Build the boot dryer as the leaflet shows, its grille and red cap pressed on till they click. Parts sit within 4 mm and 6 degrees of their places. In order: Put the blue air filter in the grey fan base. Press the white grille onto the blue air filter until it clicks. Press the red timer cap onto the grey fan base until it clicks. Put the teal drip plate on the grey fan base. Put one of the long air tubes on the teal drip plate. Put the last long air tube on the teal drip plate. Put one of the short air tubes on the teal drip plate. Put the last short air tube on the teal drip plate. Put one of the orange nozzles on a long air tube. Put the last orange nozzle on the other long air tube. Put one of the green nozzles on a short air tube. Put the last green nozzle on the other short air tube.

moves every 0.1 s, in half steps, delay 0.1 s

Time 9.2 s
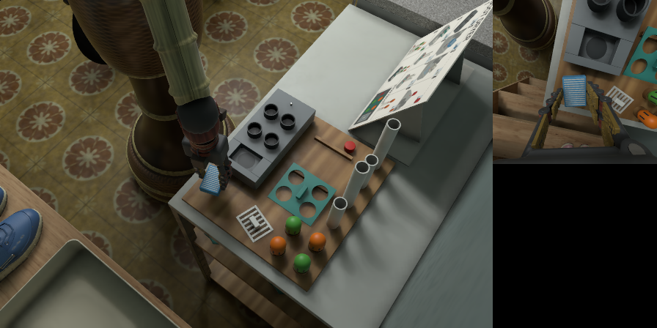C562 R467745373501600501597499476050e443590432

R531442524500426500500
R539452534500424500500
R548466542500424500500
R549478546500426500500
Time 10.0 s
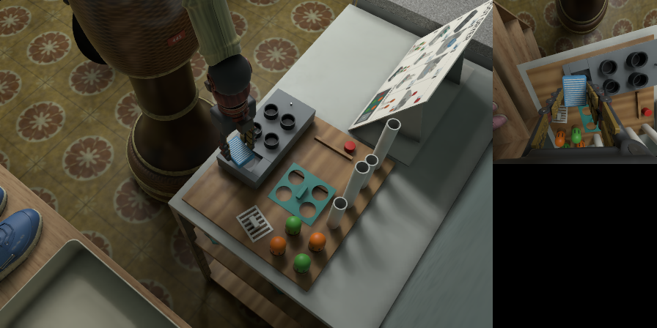C562 R485737388500600500570500571050e452582443

R516540518500474498500
R506528508499488498500
R500516502
R495506503500500500500
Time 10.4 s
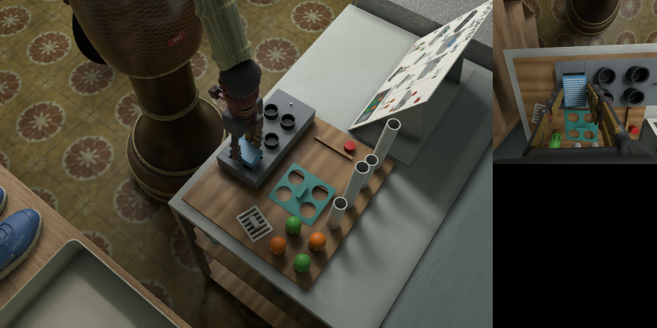C562 R487744391500600501561499580050e455587442

hold
hold
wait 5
R498496500
hold
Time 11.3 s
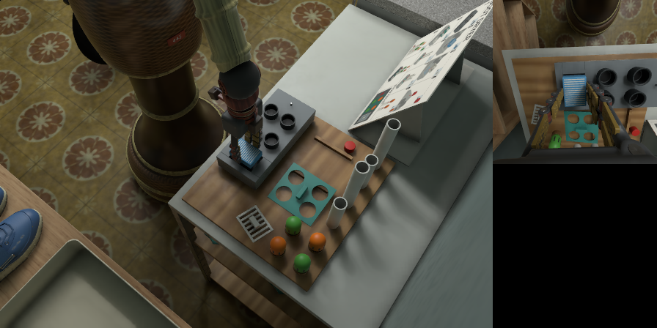C562 R487744391500600501561499579050e455587442

hold
hold
R498502500
R498508500501500502500
R498512500
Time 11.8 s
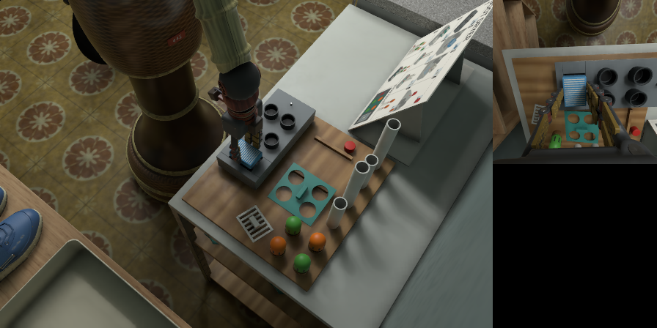C562 R487745390500600501561499579050e455588441

R498514501
R498514501
R498514501
R498508501
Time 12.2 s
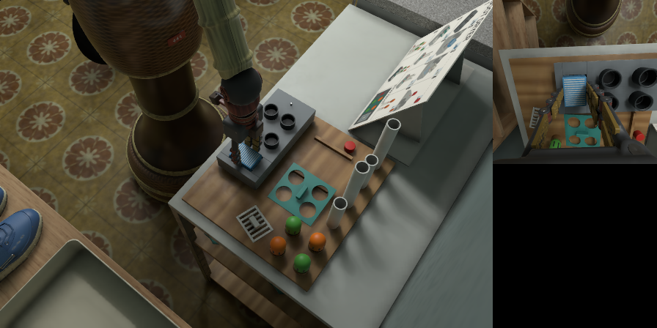C562 R487749390499600501561499579050e456591440

hold
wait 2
R500496502500500500511
hold
hold
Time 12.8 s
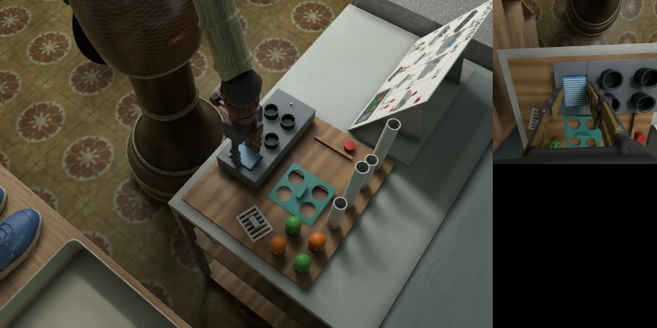C562 R487749390499600501561499579050e457591439

R498496501
hold
hold
hold
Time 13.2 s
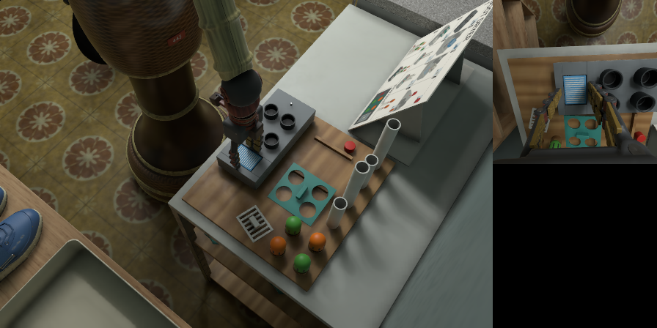C562 R487749390499600501561499579061e456591439

hold
R498478500
R499458498498502500500
R502440482498504500500
R502438464500508500473
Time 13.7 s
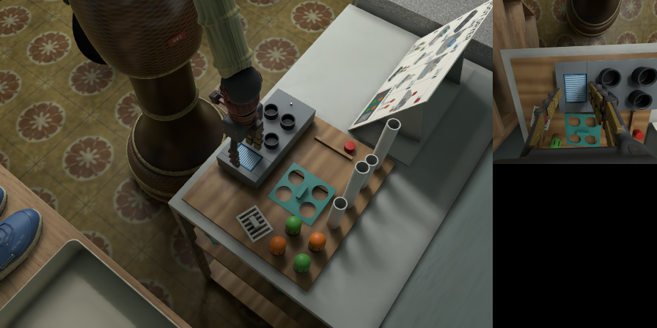C562 R487744389499600501562500579061e455586441

R508446432500516500500
R509462410500522500500
R511482398500524500500
R512498396500524500500
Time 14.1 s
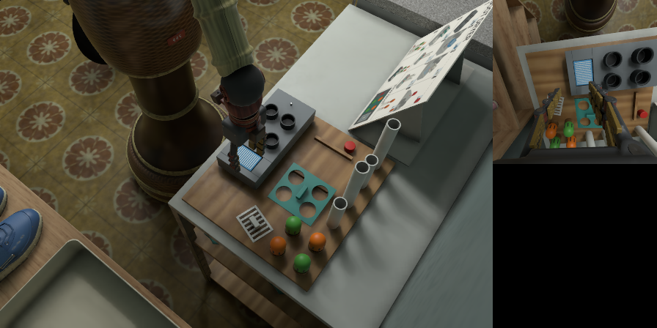C562 R489735375499600501571500571061e454589436

R511516400498524500500
R510528406496522499500
R507542424496520499500
R505550444499514498500
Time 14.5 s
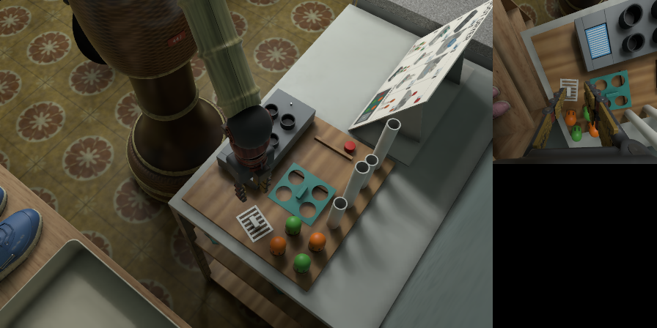C562 R491741352499600502582500557034e455603426

R503546470499508498500
R501532488496504499500
R500514500
hold
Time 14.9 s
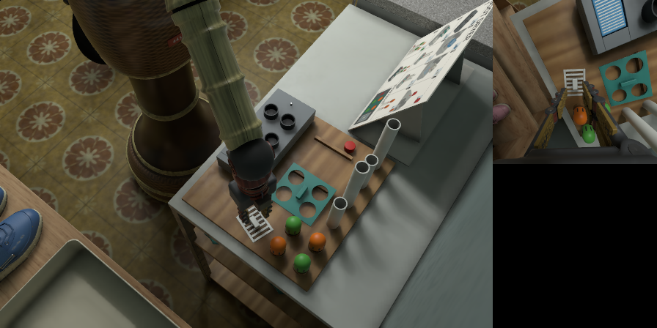C562 R492749348500600501584500554034e456611422

hold
R500498502
hold
R500498502
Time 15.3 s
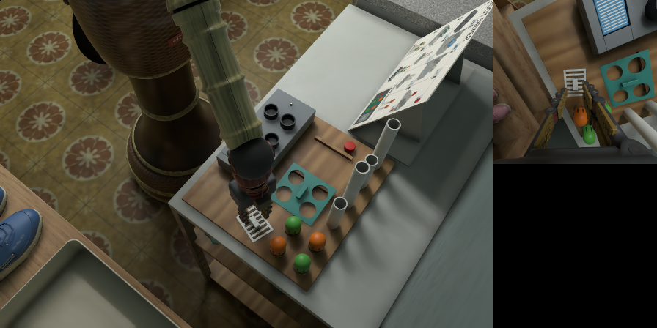C562 R492749348500600500584500554034e456612422

hold
hold
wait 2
R501496504
hold
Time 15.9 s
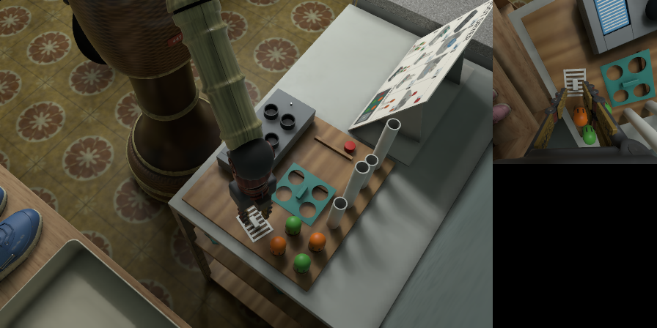C562 R492749348500600500584500554034e456611422

hold
hold
R499508504
R499524506
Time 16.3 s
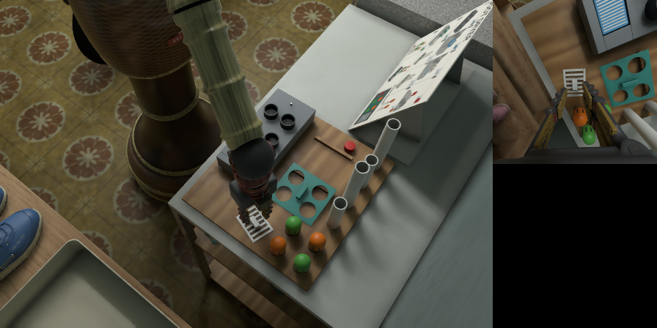C562 R492750348500600500584500554034e456612422

R498542508502498500500
R499550506
R499542504
R500524502498500500466
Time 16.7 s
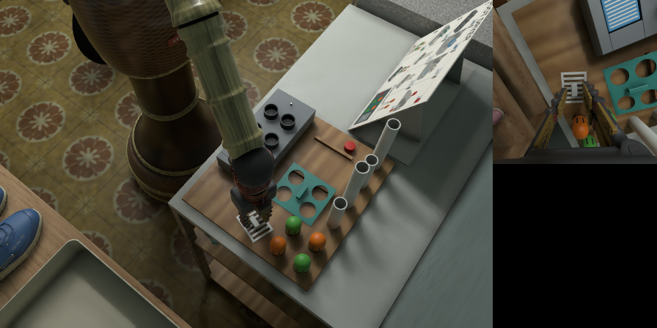C562 R492760349499600502584500554034e457619420

R500508502
hold
hold
hold
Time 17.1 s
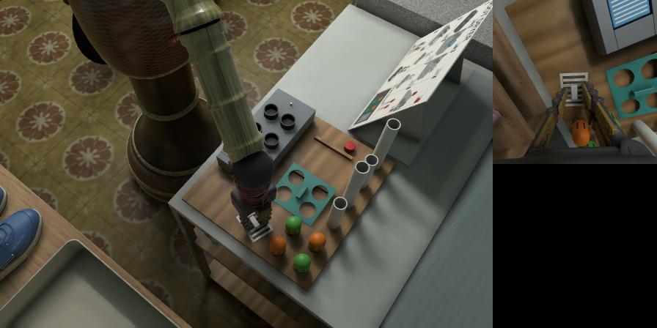C562 R492761349500600501584500554025e457620420

R500498502
hold
hold
hold
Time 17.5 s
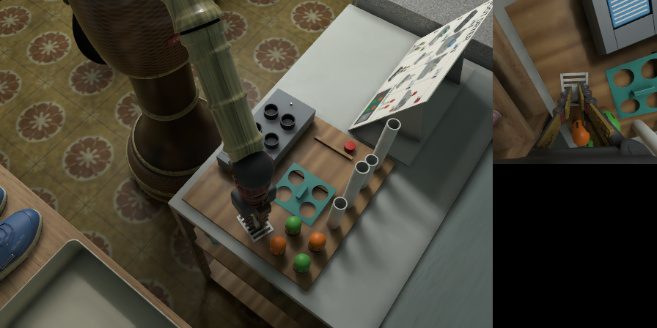C562 R492761349500600501584500554013e457620420

R499476504
R498454508
R496428518500496500500
R491420537500490500500
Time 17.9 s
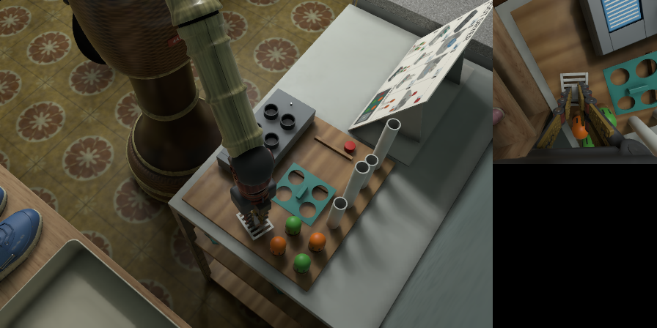C562 R492754350500600501583500555013e456613422

R490418561500484500500
R489426584502478500500
R490442598502476500500
R489456602502476500500
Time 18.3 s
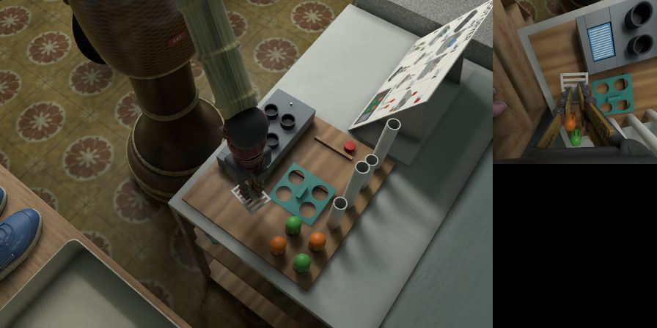C562 R489739365500600500575500566013e454594432

R490476606502476500500
R490492606502476500500
R491520590502482500500
R493538566502486500500
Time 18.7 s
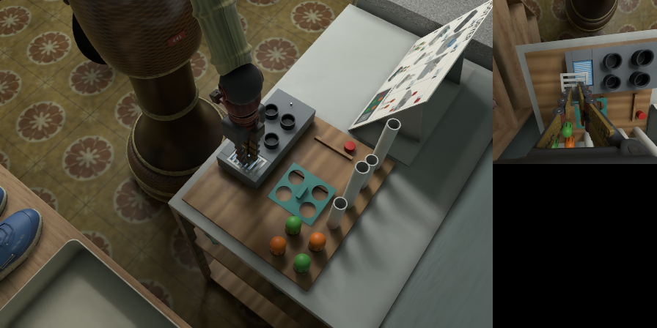C562 R487738385500600500564500577013e454584442

R495542538
R496534516
R497518503
hold
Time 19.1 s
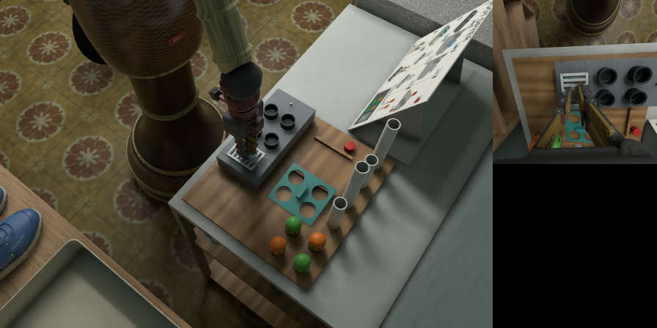C562 R487746390500600501561499579013e456588441

R498496501
hold
hold
hold
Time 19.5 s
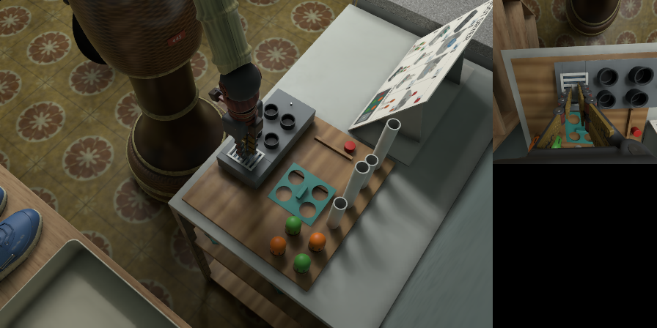C562 R487745390500600501561499579013e456588441

hold
hold
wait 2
R498498500
hold
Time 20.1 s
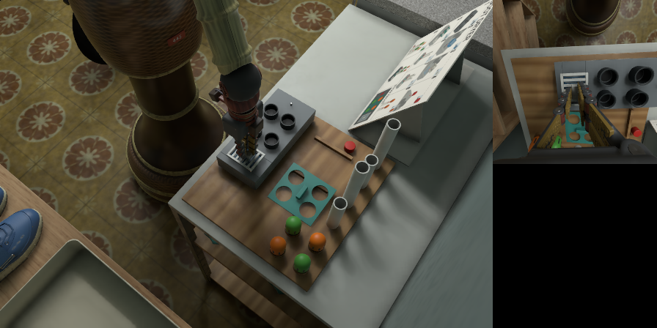C562 R487746390500600501561499579013e456588441

hold
R498496501
hold
R497500503
R498504501
